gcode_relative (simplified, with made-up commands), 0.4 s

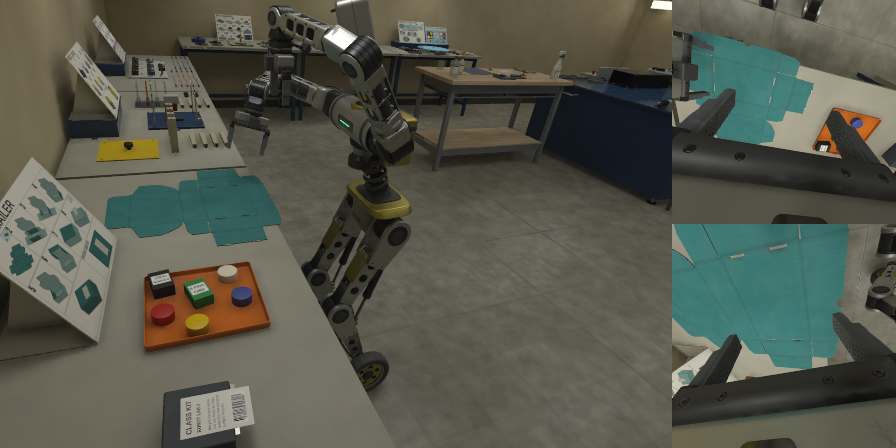R 402 -188 170, 28 21 -94, -96 1 -28, 110. L 341 13 403, 0 0 -100, 0 100 0, 110. Base. Camera 705 1223 708, -38 -78 -50, -92 39 9

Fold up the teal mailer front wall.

T1 G91 G1 X-42.2 Y-16.5 Z-11.6 A-8.7 B11.8 C-2.2 S110.0
